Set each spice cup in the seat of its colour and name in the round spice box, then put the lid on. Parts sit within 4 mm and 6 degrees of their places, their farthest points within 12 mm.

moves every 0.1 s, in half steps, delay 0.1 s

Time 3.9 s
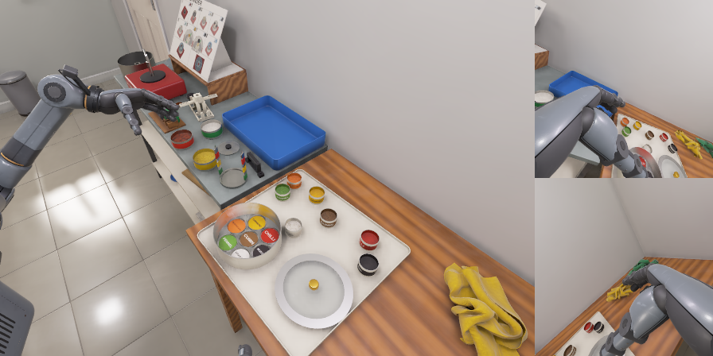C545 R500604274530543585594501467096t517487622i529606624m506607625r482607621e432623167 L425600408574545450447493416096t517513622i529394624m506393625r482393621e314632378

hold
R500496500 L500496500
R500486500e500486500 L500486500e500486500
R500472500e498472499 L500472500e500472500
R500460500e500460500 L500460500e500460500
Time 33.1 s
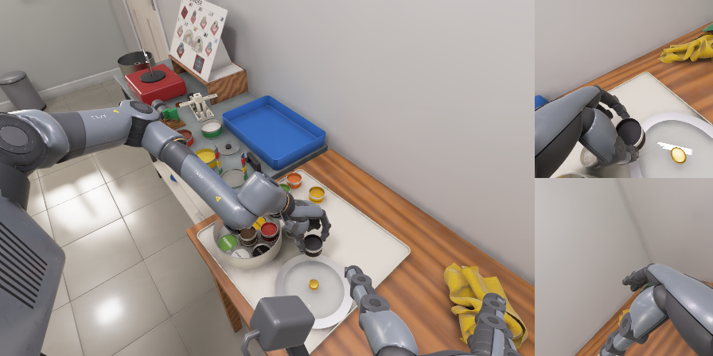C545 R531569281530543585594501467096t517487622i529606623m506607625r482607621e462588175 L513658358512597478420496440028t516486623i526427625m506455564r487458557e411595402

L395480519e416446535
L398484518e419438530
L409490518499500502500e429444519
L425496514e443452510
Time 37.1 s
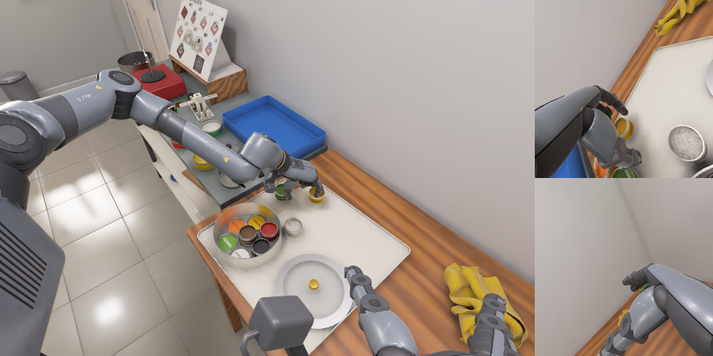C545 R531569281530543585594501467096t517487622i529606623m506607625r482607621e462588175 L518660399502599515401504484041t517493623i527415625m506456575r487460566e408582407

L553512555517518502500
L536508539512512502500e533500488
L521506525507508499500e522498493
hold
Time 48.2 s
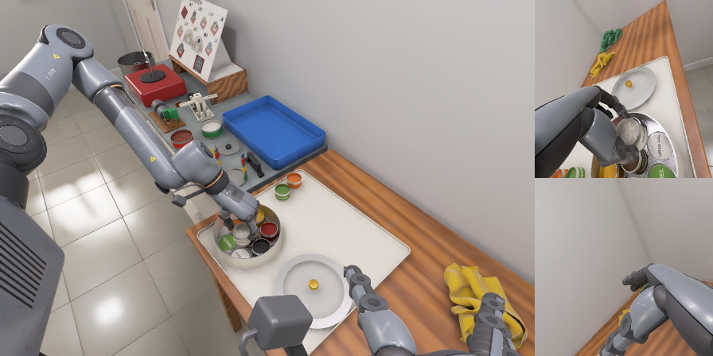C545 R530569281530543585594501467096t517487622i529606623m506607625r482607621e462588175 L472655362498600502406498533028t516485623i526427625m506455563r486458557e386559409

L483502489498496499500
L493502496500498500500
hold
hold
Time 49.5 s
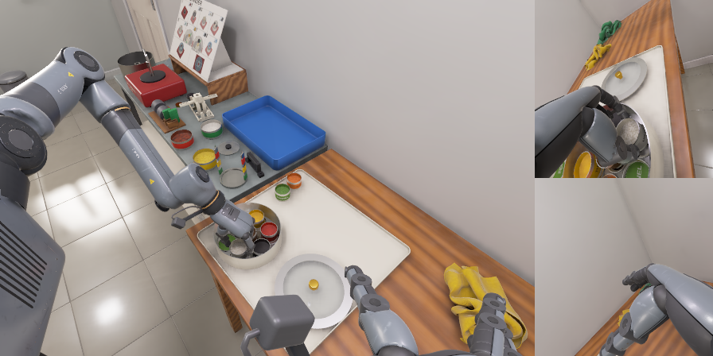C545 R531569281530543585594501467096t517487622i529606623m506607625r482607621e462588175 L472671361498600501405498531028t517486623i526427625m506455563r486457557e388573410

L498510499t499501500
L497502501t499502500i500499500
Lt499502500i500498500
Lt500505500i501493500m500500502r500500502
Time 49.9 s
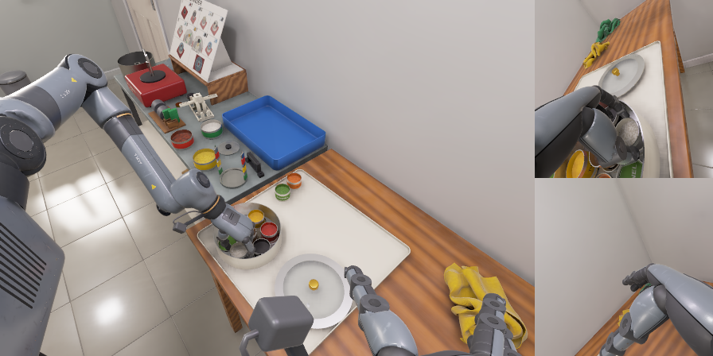C545 R531569281530543585594501467096t517487622i529606623m506607625r482607621e462588175 L471673361499600501405498531031t516488624i526425625m506455563r487458557e388574410

Lt501503500i501492500m500500506r500501505
Lt501501500i501495500m500502507r500501505
L500498500m500501507r500501506
L500488500t500499500m500500506r500501505
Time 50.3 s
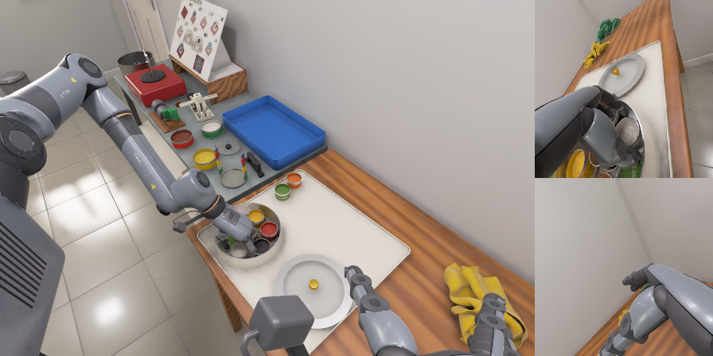C545 R531569281530543585594501467096t517487622i529606623m506607625r482607621e462588175 L471673361499600501405498531037t517491624i527417625m506457570r487459562e388574410

L501476498
L502460501503496499500r500500502
L505448507503494499500t500501500i500499500
L516450526505490498500
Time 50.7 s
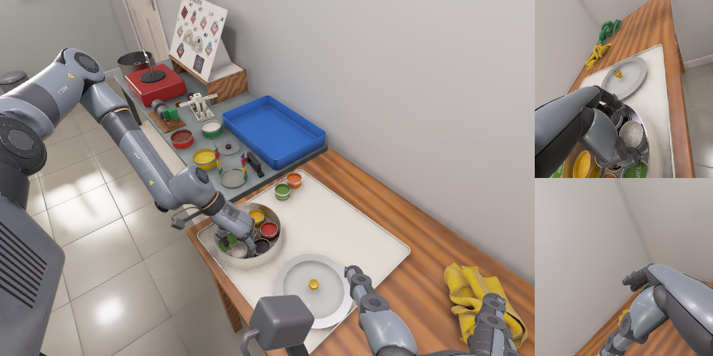C545 R531569281530543585594501467096t517487622i529606623m506607625r482607621e462588175 L472668361499600502405498530037t517490624i527417625m506456574r487460566e388570410

L529460544508486497500t500503500i500497500
L542478570510484498500
L554490587508486497500
L557500593508486497500
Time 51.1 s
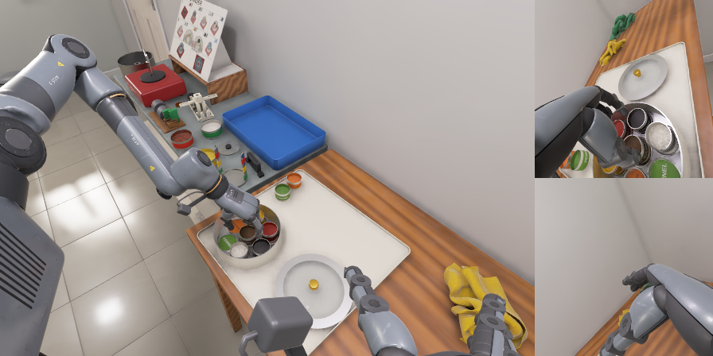C545 R530569281530543585594501467096t517487622i529606623m506607625r482607621e462588175 L477659370500600507402498521040t517492624i527415625m506456574r487459566e387563410

L557506593509484496500
L555508592511484497500
L557506593511484497500
L556506595511484497500e536520501
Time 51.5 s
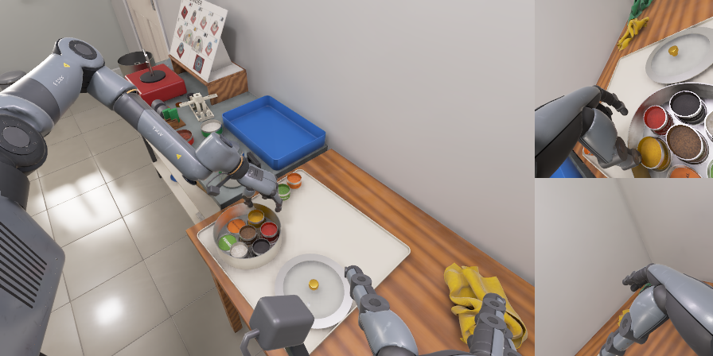C545 R531569281530543585594501467096t517487622i529606623m506607625r482607621e462588175 L491660393501599514400500508041t517493624i527415625m506456574r487459566e393567410

L557506593509484496500
L557506593509484496500
L556506591511484497500
L548506580510486498500
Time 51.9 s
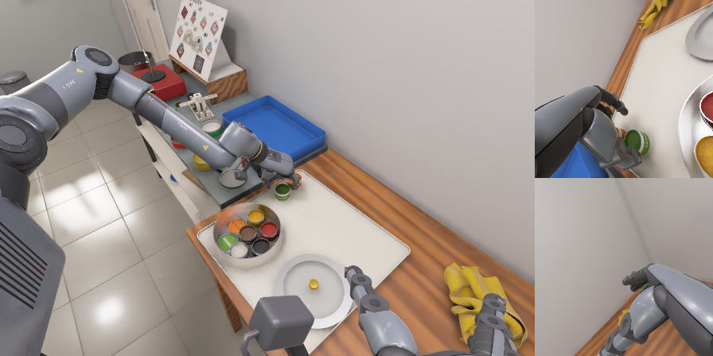C545 R531569281530543585594501467096t517487622i529606623m506607625r482607621e462588175 L503661414501598521400502496041t517493624i527415625m506456574r487459566e401572409

L542504567508490497500
L528502546506492497500
L515502528
L507500513
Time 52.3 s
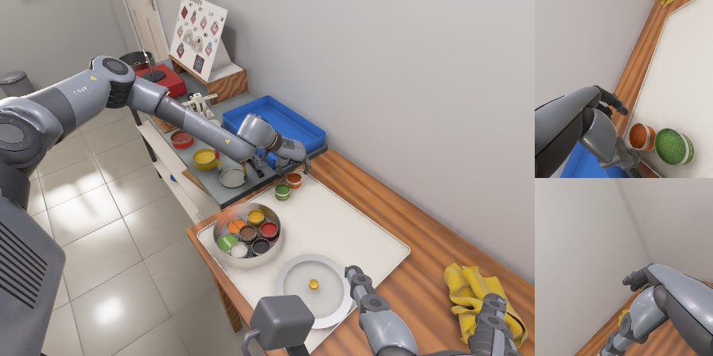C545 R531569281530543585594501467096t517487622i529606623m506607625r482607621e462588175 L511662426500597525401503489041t517493624i527415625m506456574r487459566e406576408

hold
hold
hold
hold
L497510501
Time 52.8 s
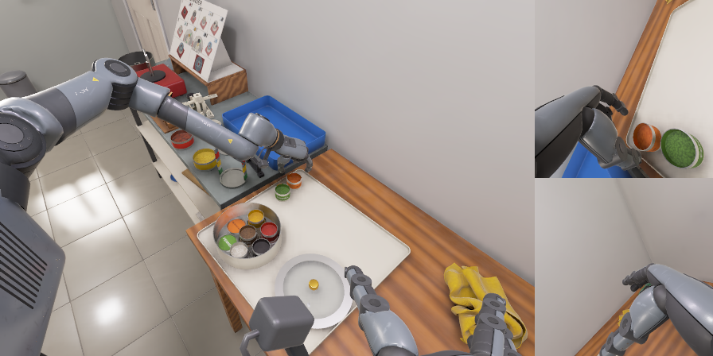C545 R531569281530543585594501467096t517487622i529606623m506607625r482607621e462588175 L512662428501597526401504489041t517493624i527415625m506456574r487459566e407576408

L496522500
L494536499
L493544501t500498500i500502500
L496538500t500495500i500504500
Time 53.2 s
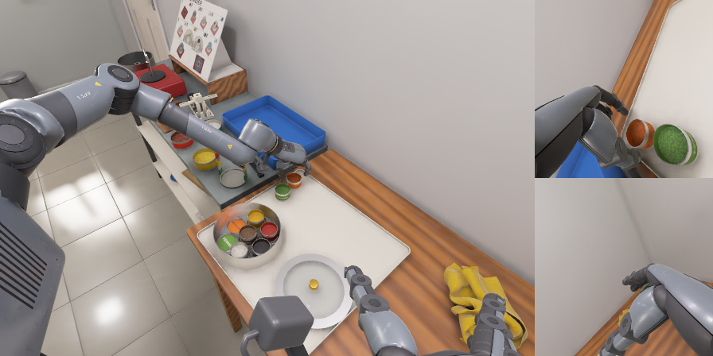C545 R531569281530543585594501467096t517487622i529606623m506607625r482607621e462588175 L511669428501597526401504489041t517493624i527415625m506456574r487459566e408581407

L498528499
L500514500i500504500
Lt500497500i500504500
Lt500498500i500505500
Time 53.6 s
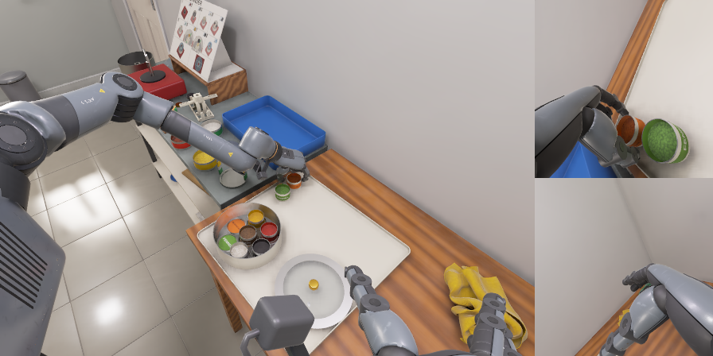C545 R531569281530543585594501467096t517487622i529606623m506607625r482607621e462588175 L511673428501597526401504489033t517488624i527420625m506456574r487459566e408584407

Lt500497500i500505500
Lt500497500i499506500
Lt500496500i500506500
Lt500499500i500503500
Lt501493499i500506498m500500499r500500499
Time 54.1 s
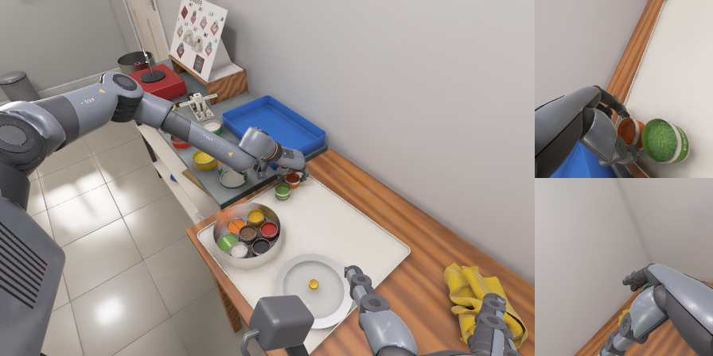C545 R531569281530543585594501467096t517487622i529606623m506607625r482607621e462588175 L511673428501597526401504489029t517486624i526425626m506456574r487459566e408584407

L500498500t501488498i499511497m500500497r500500497
L500488500t501486498i499512497
L500476500500498500500t501486498i499513497m500500497r500500497
L499456497500492500500m500500497r500500497e498466508
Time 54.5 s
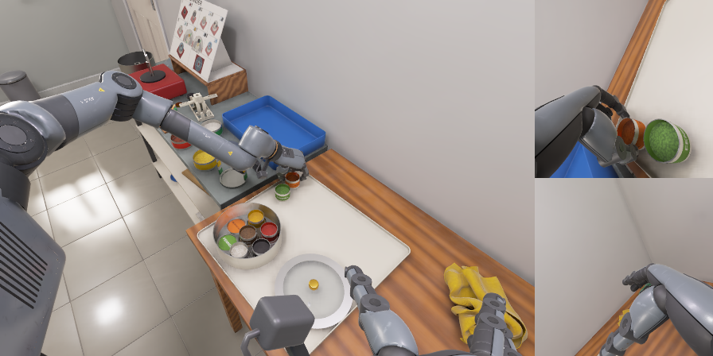C545 R531569281530543585594501467096t517487622i529606623m506607625r482607621e462588175 L511671428501597526401504488027t516484623i526426625m506456571r487459563e407582407

L496438495502484501500m500500497e493458510
L485430485502474501500i499513498m500500497r500500497
L472438472500468500500
L454454458500464500500t503487499m500500497r500499497
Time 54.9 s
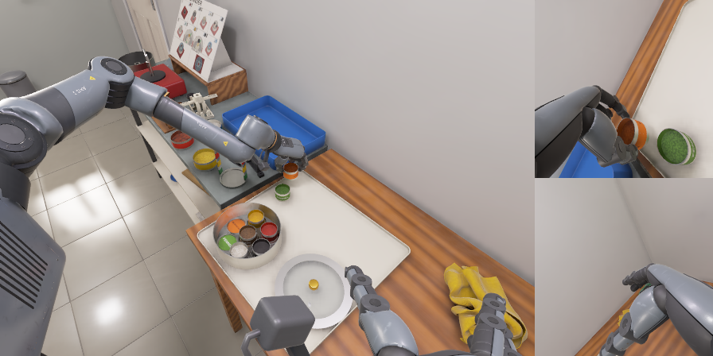C545 R531569281530543585594501467096t517487622i529606623m506607625r482607621e462588175 L507657425496597526404504471027t515484623i526426625m506456568r487459560e404574409

L439470445502462501500
L426488434501462503500m500500497r500499498
L422498429499464502500
L419504426500464500500
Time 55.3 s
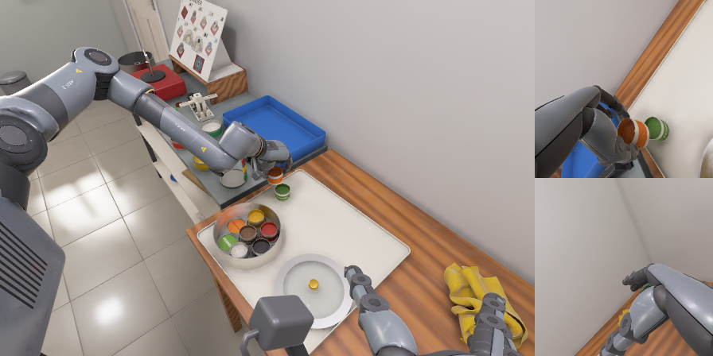C545 R531569281530543585594501467096t517487622i529606623m506607625r482607621e462588175 L492654411489596524416504446027t516484624i526426625m506456564r487458557e397570410

L419504426502464501500
L418504428501464503500e496504500
L422504429499464502500e498510499
L431504439499468502500e504518497
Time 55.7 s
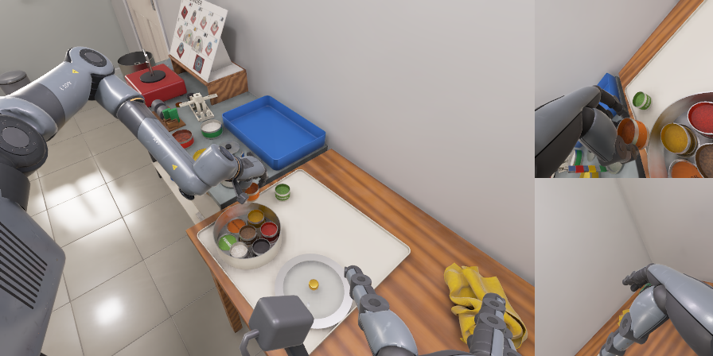C545 R531569281530543585594501467096t517487622i529606623m506607625r482607621e462588175 L475654396483596521433505426027t516484624i526426625m506456564r487458557e395571410

L441506449501474503500e503518499
L458506464501482503500
L476502476499488502500
L490502488
